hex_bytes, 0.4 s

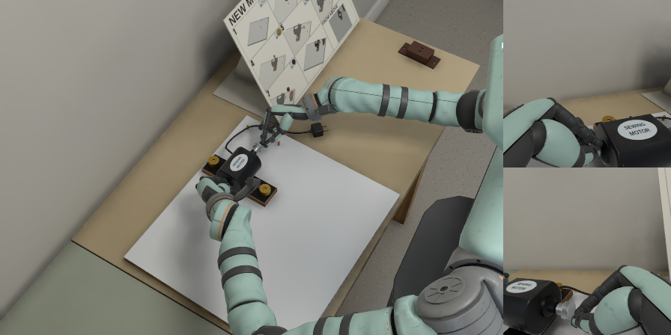R 29 1272 975, -50 56 -66, -83 -9 55, 0, tips 13 34 104, 14 42 105, 6 37 58. L -60 1262 853, 34 70 63, 88 0 -48, 0, tips 12 -35 103, 18 -42 105, 4 -41 105. Base. Camera 1336, 0 82 58, 100 0 0

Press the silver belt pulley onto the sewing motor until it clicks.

82980983D7ED81781BFFF7F57F28068008008008008008008197FF81B800800800FFF8008008007FC80D7F57FC80E802800800800
